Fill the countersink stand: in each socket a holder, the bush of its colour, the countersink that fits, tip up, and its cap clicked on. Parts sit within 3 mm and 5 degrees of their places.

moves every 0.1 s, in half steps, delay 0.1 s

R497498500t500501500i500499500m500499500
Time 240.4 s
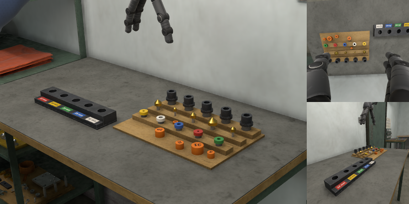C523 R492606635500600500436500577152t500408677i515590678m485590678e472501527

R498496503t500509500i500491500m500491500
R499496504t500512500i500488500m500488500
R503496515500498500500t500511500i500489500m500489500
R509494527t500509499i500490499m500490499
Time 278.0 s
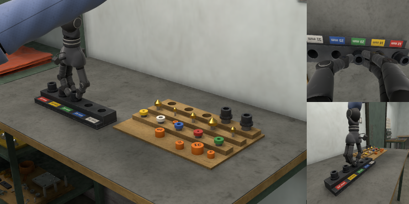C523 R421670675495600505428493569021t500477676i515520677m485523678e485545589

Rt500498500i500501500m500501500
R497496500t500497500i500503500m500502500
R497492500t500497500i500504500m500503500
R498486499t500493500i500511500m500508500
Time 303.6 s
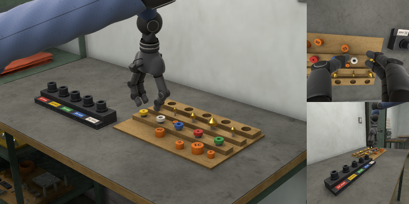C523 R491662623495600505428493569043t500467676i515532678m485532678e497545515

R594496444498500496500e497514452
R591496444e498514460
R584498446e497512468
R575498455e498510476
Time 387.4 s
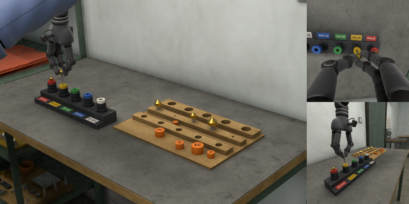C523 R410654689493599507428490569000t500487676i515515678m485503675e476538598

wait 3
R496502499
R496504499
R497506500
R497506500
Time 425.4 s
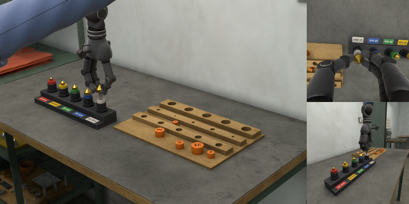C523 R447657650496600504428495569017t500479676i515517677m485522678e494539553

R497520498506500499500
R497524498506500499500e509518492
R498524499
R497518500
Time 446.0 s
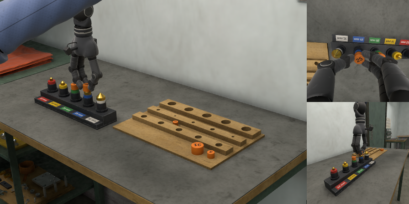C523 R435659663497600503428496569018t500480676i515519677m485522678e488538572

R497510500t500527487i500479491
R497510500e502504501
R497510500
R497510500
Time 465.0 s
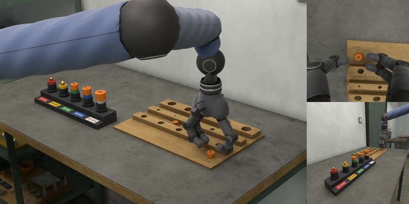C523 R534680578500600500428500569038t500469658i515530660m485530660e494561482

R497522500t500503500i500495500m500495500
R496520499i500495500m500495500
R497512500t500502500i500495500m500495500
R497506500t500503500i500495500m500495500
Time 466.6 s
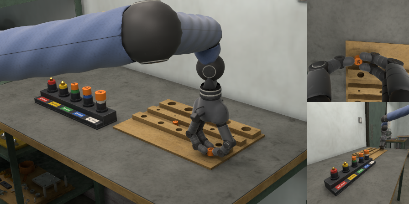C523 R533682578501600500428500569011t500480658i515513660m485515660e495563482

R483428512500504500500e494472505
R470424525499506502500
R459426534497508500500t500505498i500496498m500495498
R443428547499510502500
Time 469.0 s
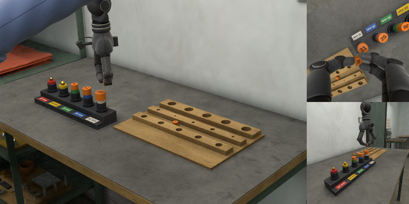C523 R451652650501600499477501597010t500481658i515513660m485514660e490531554

R423498564500514500500e479502583
R422498566500514500500e475504584
R420498567502516501500e474506583
R422496566502516501500e471506581
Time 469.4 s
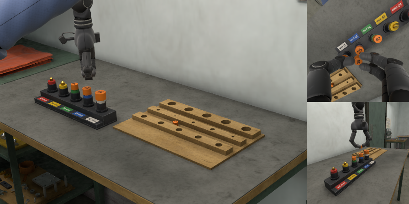C523 R435653664501600499488501599010t500481658i515513660m485514660e484530573

R423496564502514501500e466506580
R421500563502514501500e465510579
R428498561502514501500e464508573
R436498554500512500500
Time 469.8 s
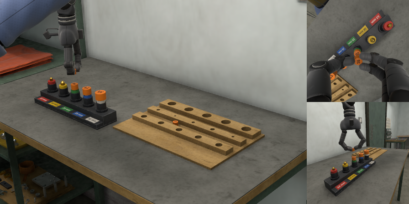C523 R419652678500600499499501600010t500481658i515513660m485514660e476531591

R445500546500510500500
R458508531502508501500t500502500i500496498m500495497
R473514522
R486522512
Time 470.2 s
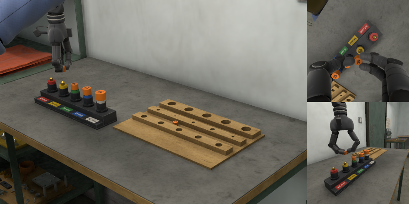C523 R409654687500600499506501600010t500481659i515513660m485514660e470532603

R492528504t500503499i500497498
R494528501
R496524499
R497516500
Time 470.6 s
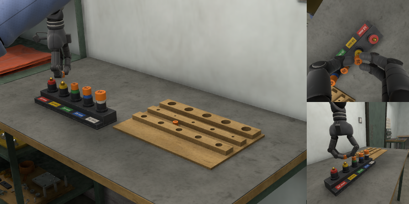C523 R408659688500600499506501600011t500480659i515513660m485514660e470536607

R497508500
Re496496502
hold
hold
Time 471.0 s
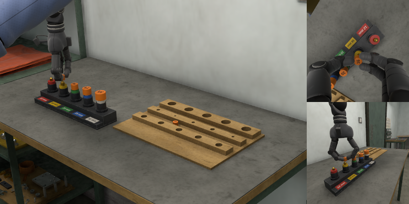C523 R408661688500600500506500600011t500480659i515513660m485514660e470538607

R497498500500502500500
hold
hold
R499502502503500502500t500505498i500496498m500494497
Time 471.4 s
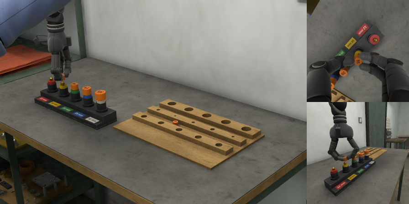C523 R408661688500600500507500600011t500480659i515513660m485514660e470537607

R500504503506500505500t500509496i500493496m500491495
R500508503505500506500t500512493i500490494m500488493
R500512503504500505500t500512494
R498514503t500512494i500489494m500487493
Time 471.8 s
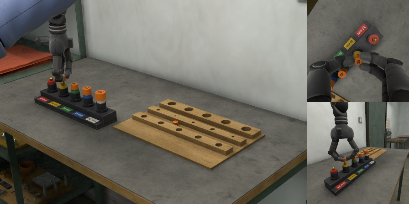C523 R408663688496600503507498600010t500481658i515513660m485514660e473539605

R497514500
R497512500
R498512499t500513494i500488494
R497510500t500512494i500489494
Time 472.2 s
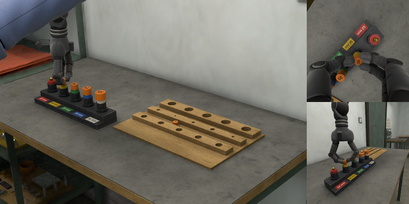C523 R408666689496600503507497600009t500481658i515513660m485514660e474542605

R499510502t500513493i500488493m500486492
R499514502t500515492i500487492m500485491
R500518500t500517492i500486492m500484491
R500522500t500519490i500485492m500484492
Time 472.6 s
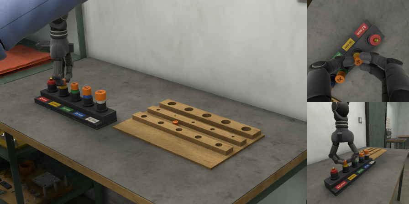C523 R408667689496600503507497600010t500481658i515512659m485514660e474543606

R500524500500500500500
R500524500
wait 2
R500512500t500510496i500492497m500492497
R500502500t500501500i500499500m500499500
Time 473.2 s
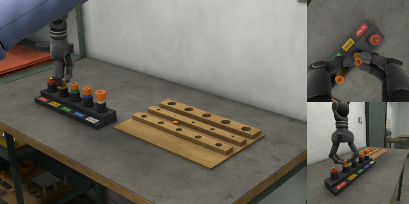C523 R408667689496600504507496600010t500481658i515512659m485514659e475544606

R500500500t500498500i500501500m500501500
R498498499t500497500i500503500m500503500
R498494499t500496500i500504500m500505500
R497484500t500492502i500512500m500511500
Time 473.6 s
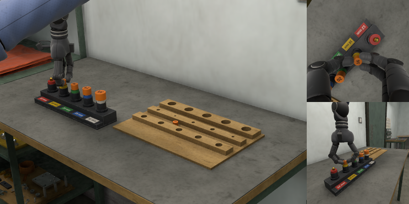C523 R409667689495600503507497600013t500478658i515513659m485515660e475544605

R496466499t500490500i500516500m500512500e496480492
R497450498t500494500i500513500e494466485
R502442497500498500500t500499500i500506501
R509446495501496498500
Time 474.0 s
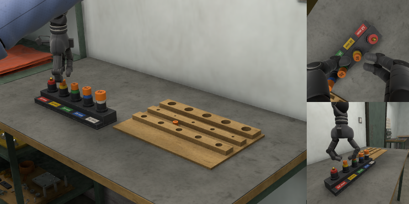C523 R409661689496600504507497600035t500469658i515527659m485526660e474539603

R525460487501494496500
R541478476502492494500i500499500
R561492466503490492500e526486444
R577498456505486491500e531488430
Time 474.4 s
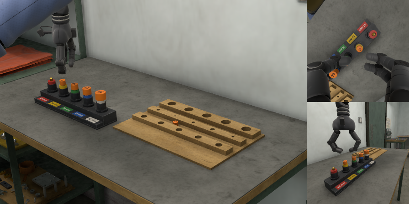C523 R414652686498600505503495600035t500471659i515528660m485528660e475534596

R586498450506482489500e535492421
R592498450507482488500e537496415
R596498448507482488500e537496410
R594500446507482488500e535502408
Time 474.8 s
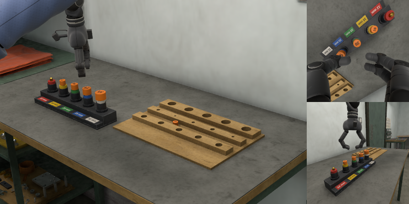C523 R433652676504599510490491599035t500471659i515528660m485528660e482531580

R596498448507482488500e533504404
R593496448507482488500e530508402
R597496446505482486500e528512401
R596498445505482486500e527518400
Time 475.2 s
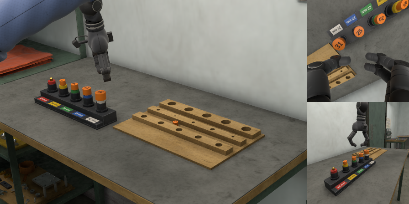C523 R454652665510598516476487596034t500471659i515528660m485528660e489531559

R594498446507482488500e524520397
R594498446507482488500e521524395
R596498448508482486500e517528392
R597500446508482486500e513534391
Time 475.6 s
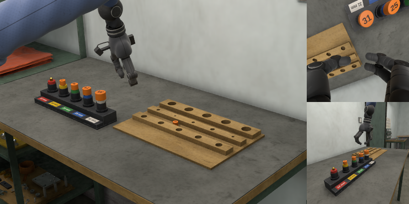C523 R474652653515596523462484591034t500471659i515528660m485528660e494535537

R594504446507484488500e511540395
R591514447507484488500e510546399
R585528452507484488500e510552409
R579542457506486489500e509558419
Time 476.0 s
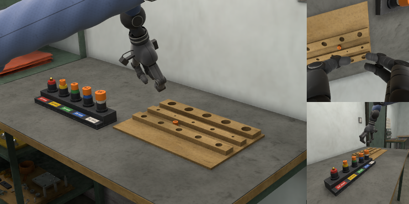C523 R495654642520593530449484584034t500471659i515528660m485528660e496542515

R561556466505488491500e508558443
R544562476503492492500
R523562487
R508560493502498497500e515566487
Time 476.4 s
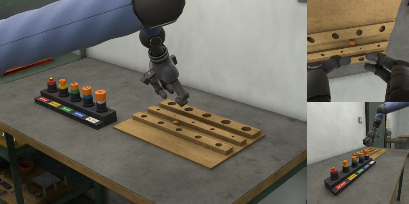C523 R509666635522591535440484579034t500471659i515528660m485528660e498553503

R500550497e515564491
R500538497
R498520499
R494508501
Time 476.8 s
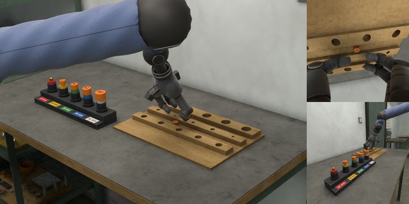C523 R511677634523591536440484578034t500471659i515528660m485528660e500563501

R496500502
hold
hold
R497498500
hold
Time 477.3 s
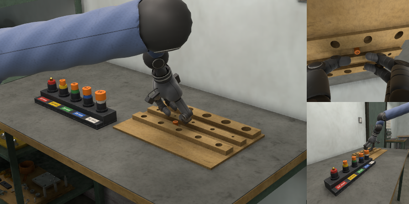C523 R511679634523590536440484578034t500471659i515528660m485528660e500564501

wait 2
R497502500t500502499i500498499m500499500
R496508502t500507497i500494498m500495498
R494516501t500502499i500498500m500498500
R496518499t500508497i500494498m500494498
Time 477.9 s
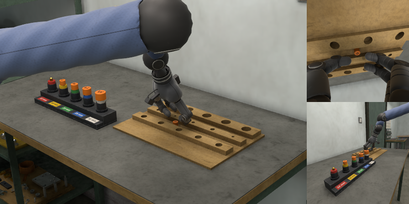C523 R511680634523590536440484578031t500473658i515526659m485527659e501565502

R496516499t500500501i500499500m500499500
R497510500t500505498i500495498m500495498
R497504500t500496502i500502502m500502502
R497500500
